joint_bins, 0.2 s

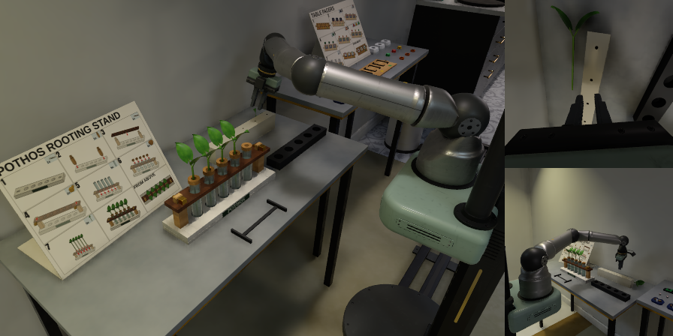R joints -30 78 -81 79 -89 -82 29, 697 -48 917, 21 15 -97, -95 -19 -23, 19. Torso joints 539. Camera -62 992 1523, 49 -66 -57, -80 -60 0

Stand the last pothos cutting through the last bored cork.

166 131 145 88 136 117 142 45 128
